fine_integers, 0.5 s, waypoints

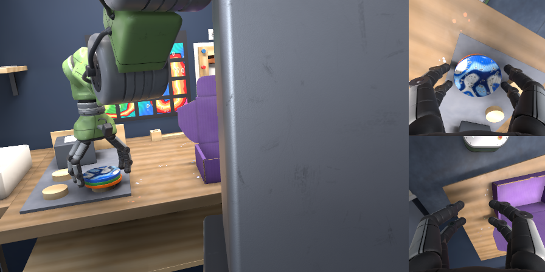R 485 -153 170, 7 7 -99, -1 100 7, 44, tips 18 -30 146, 18 30 146, -18 30 146, -18 -30 146. L 417 399 48, 0 0 -100, -61 79 0, 99, tips 19 57 147, 18 -57 147, -18 -57 147, -18 58 147. Base. Camera -301 132 320, 97 1 -26, 0 -100 -6
48539,-15308,16963,-74,30653,1130,4421,1825,-3015,14636,1842,3006,14642,-1842,3044,14640,-1842,-3041,14646,41714,39851,4758,-10099,29737,-50,9851,1898,5723,14695,1842,-5728,14683,-1842,-5715,14673,-1842,5764,14659,0,0,0

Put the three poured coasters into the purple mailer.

48535,-15310,16963,-73,30664,1135,4445,1825,-3075,14671,1842,2957,14666,-1842,3078,14646,-1842,-2973,14682,41768,39890,3596,-10094,29734,-57,9810,1846,5583,14693,1842,-5637,14684,-1842,-5634,14670,-1842,5626,14658,14,7,2
